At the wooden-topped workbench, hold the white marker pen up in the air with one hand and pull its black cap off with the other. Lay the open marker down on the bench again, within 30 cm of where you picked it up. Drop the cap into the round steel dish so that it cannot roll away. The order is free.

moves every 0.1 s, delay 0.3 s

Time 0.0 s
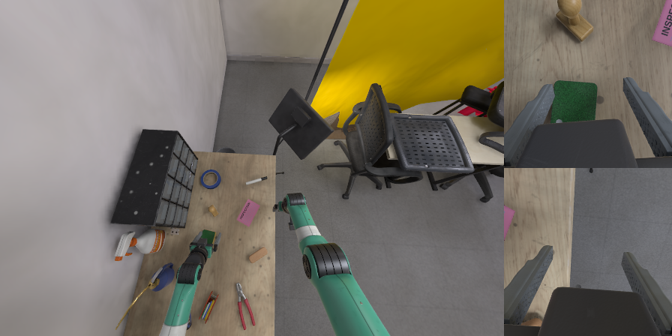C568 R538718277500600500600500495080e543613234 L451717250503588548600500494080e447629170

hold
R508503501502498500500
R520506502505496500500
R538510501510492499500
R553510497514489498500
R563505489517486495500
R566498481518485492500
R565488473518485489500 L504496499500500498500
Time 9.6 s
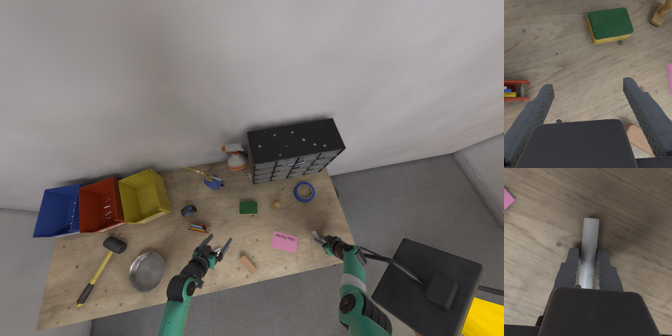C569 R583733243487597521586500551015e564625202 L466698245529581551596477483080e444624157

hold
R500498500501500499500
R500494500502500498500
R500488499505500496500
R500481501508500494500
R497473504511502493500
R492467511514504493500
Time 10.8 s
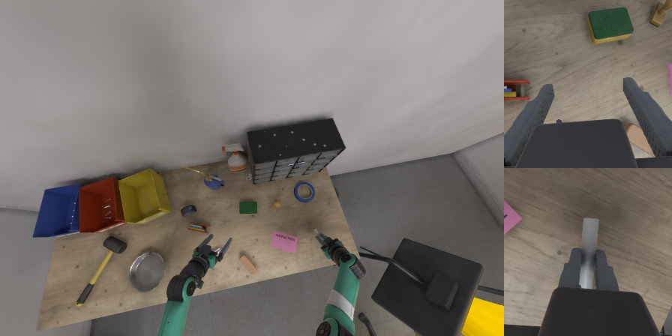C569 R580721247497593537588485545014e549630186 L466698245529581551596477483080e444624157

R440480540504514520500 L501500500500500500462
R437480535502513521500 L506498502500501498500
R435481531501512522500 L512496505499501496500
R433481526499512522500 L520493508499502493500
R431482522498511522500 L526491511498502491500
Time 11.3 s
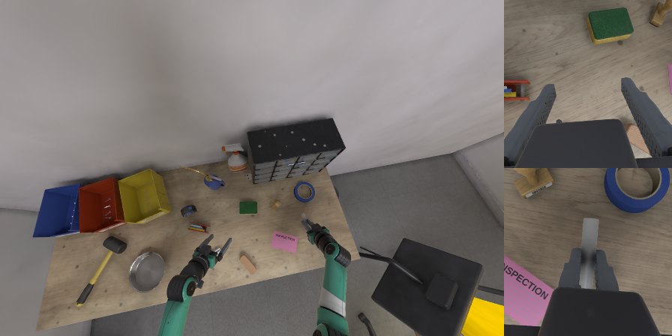C569 R560711264487587547597500526014e546630184 L466698245529581551596477483069e444624157

R429482517496511522500 L532490511498503490500
R428482512495510522500 L536488511497503489500
R428482507493510522500 L537487509497504489500
R428482502492509522500 L536487507496504489500
R432482498491508521500 L533488505496504490500
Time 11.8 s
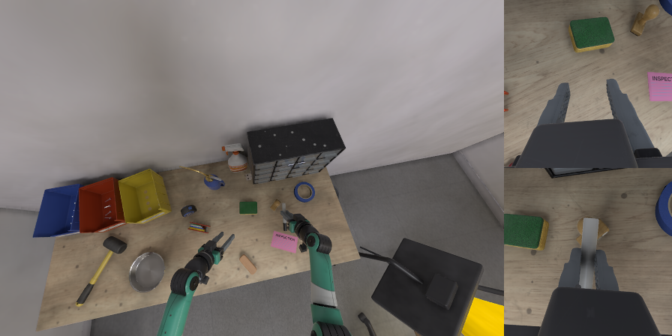C569 R533704273471582549596528509014e546630186 L475695248537579549593467482042e442625161

R437484495491507519500 L529490504497503491500
R449487494492505515500 L523491502497503493500
R461490494493503511500 L518493501498502495500
R476494496496502507500 L511495500
L506498500
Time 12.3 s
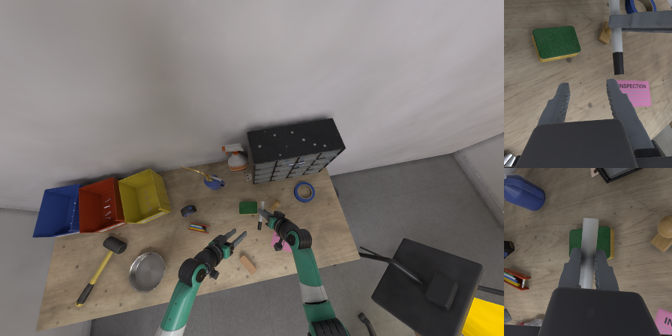C569 R507697273455577545585553494014e545630188 L488690251550575543587454480042e440627167

hold
hold
hold
L505507504
L510514508500501499500
L514520511
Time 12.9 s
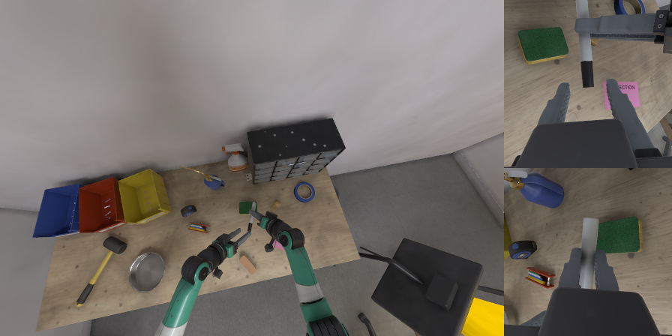C569 R499695272450576542580559489014e544630189 L492689251553574541585451479042e440628170

L515521512
L514520510
L512517509
hold
L504505503
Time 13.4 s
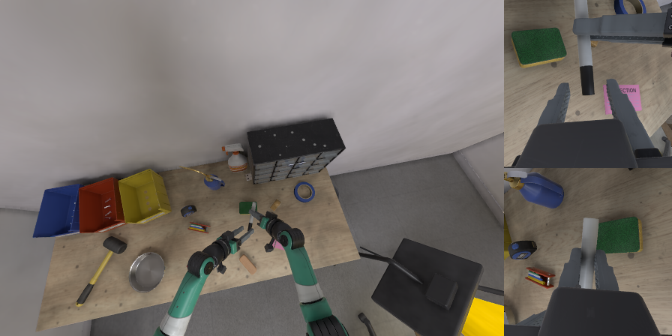C569 R499695272450576542580559489014e544630189 L495694254554574541584450478042e441629175

hold
L500501500500500501460
L500500500500500501460
L500500500500500500460
hold
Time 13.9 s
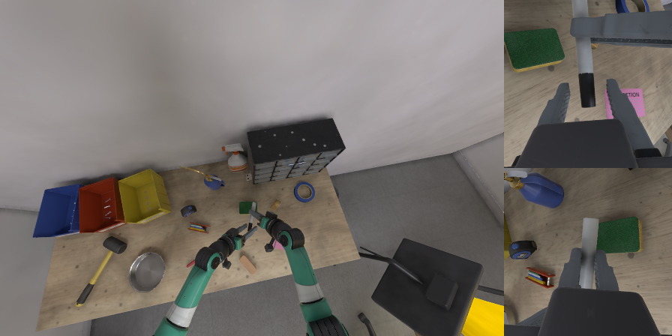C569 R499695272450576542580559489014e544630189 L498698256554574541584450478042e442630179

hold
hold
hold
hold
L499500497
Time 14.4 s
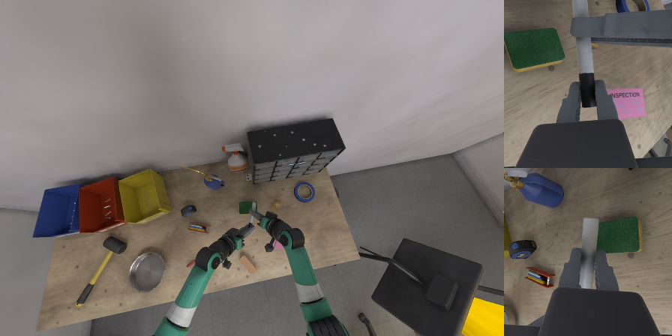C569 R499695272450576542580559490014e544630190 L498698256554574541584451478015e442630179

L499501493
L497501488
L496502482
L495502477
L495502476
L496502475
L496502477
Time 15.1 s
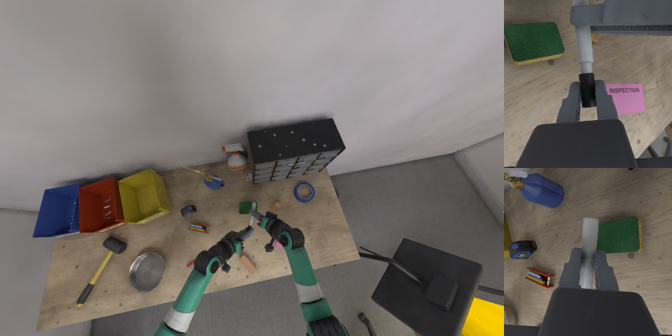C569 R499695272450576542580559489014e544630189 L497699252554574541584451478015e441629177

L497502484
hold
hold
hold
hold
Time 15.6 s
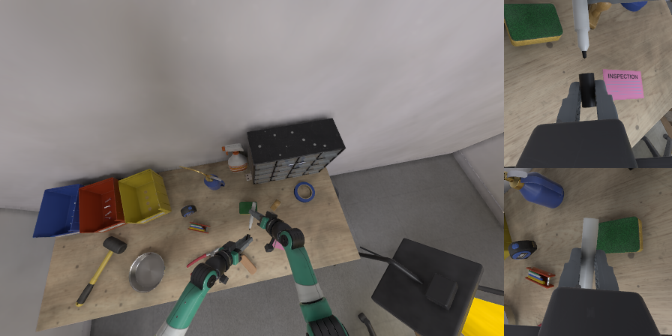C569 R499695272450576542580559489014e544630190 L496699244554574541584451478015e437628170

R507501502501499498500 L491496508502497501500
R516502504503498496500 L481491516504493501500
R528504506506497493500 L465486526507488502500
R537506506507497490500 L451482533509485503500
R545507506509496488500 L439481535510482505500
R549508505509495486500 L432482534510480507500
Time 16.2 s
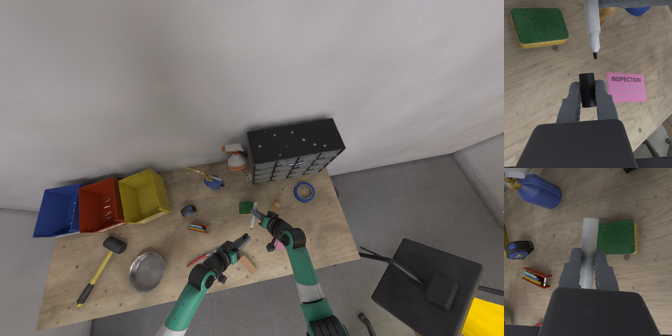C569 R502696273451576543582557491014e544630190 L493698246552573544585452480015e437627169

R552509503509495485500 L427484529509479509500
R553510500508494484500 L424487523508478510500
R553511498507494483500 L421490516506478510500
R553511496506494483500 L420494511504478510500
R552512493505494483500 L418497504502478511500
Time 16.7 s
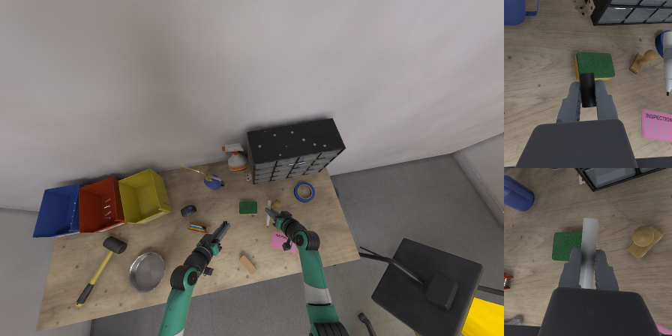C569 R520699274461578549590543503014e545630187 L469691259534569564591459496015e444626163

R552512490504494483500 L418501497500478511500
R551513487503493483500 L419504490498478511500
R551513485502493483500 L421508484496478510500
R550514482501492483500 L423511477494478509500
R549514479500492483500 L425514472492479507500
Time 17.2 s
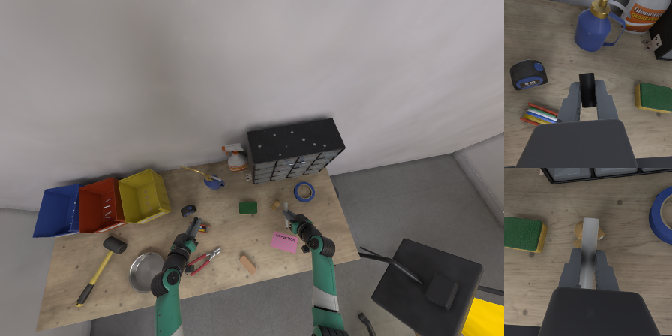C569 R540703272474581553597522514014e546630184 L438689262505569572593471521015e455626163

R547515476499491483500 L428517465491479506500
R545515474498491483500 L432520460490480505500
R544516471496490484500 L436522455489480503500
R542516469495490485500 L441524450488480502500
R540517466495490485500 L445525446488480500500
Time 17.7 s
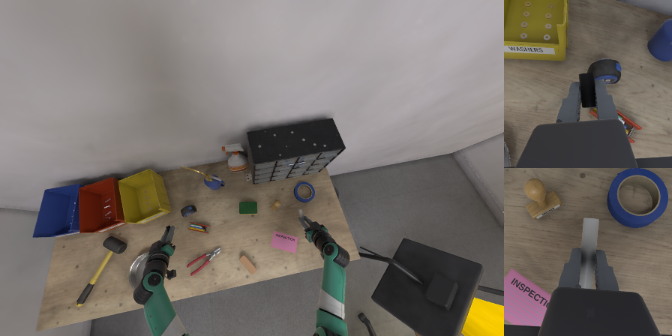C569 R560708265487585551597500526014e546630183 L408694253478573564586483548015e462627171

R537517465494490486500 L450526442487481498500
R531516466494490488500 L456527438487481496500
R526514469494491490500 L461528436487482495500
R519511474495492492500 L469527437488483494500
R514508480496494494500 L475524442489484494500
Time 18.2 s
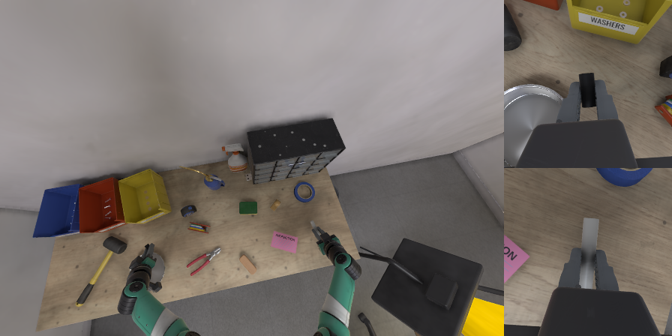C569 R576715252497589545590483539014e545630182 L386703233463581545571493570015e460629181

R508505487 L483519453491487494500
L489514465493490495500
L494508478
hold
hold
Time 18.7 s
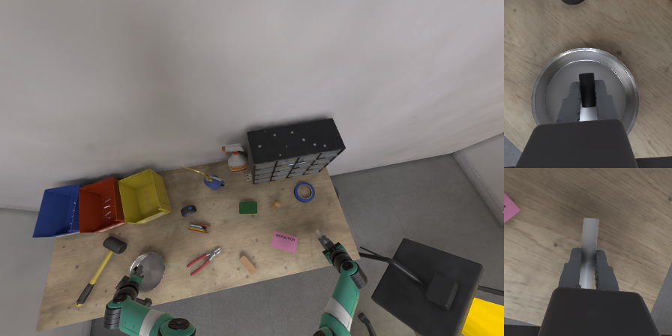C569 R583719243502592540584477549014e545630182 L375712211463589525554499584015e453630187

hold
hold
R500509501496500503500 L503508503
R501518501493500506500 L505516506
R501527501489500508500 L508523507
R501530500487500510500 L508525507
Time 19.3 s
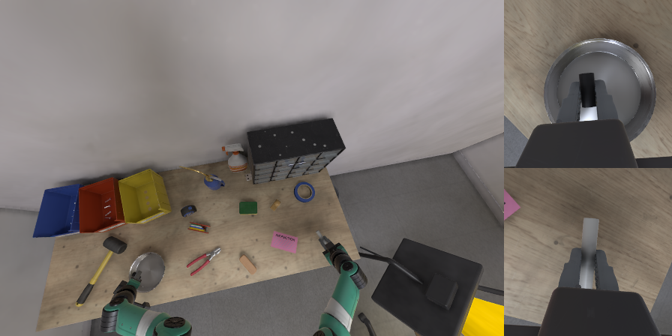C569 R583719243502592540584477549014e545630182 L374714207464591521551500586015e450630188

R500528500488500509500 L506525504
R500523500490500507500 L503524502
R500516500493500505500 L501520500
R499510499495500503519 L500515500500500500518
R500505499497500502500 L500509500
